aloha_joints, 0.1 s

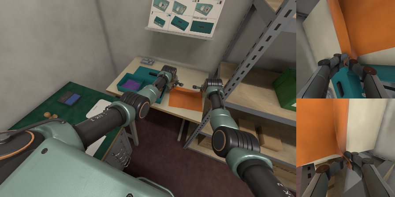R joints 53 -12 35 -16 -52 5, 792 -117 889, 60 -1 -80, 79 14 59, 0, tips 0 -2 145, 12 4 148, -12 5 147. L joints 56 -11 30 -3 -54 -11, 782 88 886, 52 -14 -84, -79 30 -53, 0, tips 0 5 146, 12 -2 147, -12 -6 148. Torso joints 733. Base. Head 22 50. Camera 127 28 1490, 59 24 -77, 37 -93 0
[0.982, -0.194, 0.527, -0.050, -0.950, -0.199, 0.00, 0.000, 0.005, 0.146, 0.012, -0.002, 0.147, -0.012, -0.006, 0.148, 0.926, -0.209, 0.604, -0.273, -0.909, 0.091, 0.00, 0.000, -0.002, 0.145, 0.012, 0.004, 0.148, -0.012, 0.005, 0.147, 0.733, 0.000, 0.000, 0.000, 0.383, 0.872]

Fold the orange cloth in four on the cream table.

[0.963, -0.220, 0.569, -0.108, -1.085, -0.232, 0.00, 0.000, -0.012, 0.136, 0.012, 0.013, 0.140, -0.012, 0.010, 0.140, 0.921, -0.196, 0.624, -0.217, -1.040, 0.034, 0.00, 0.000, 0.014, 0.137, 0.012, -0.011, 0.140, -0.012, -0.008, 0.141, 0.733, 0.000, 0.000, 0.000, 0.383, 0.872]
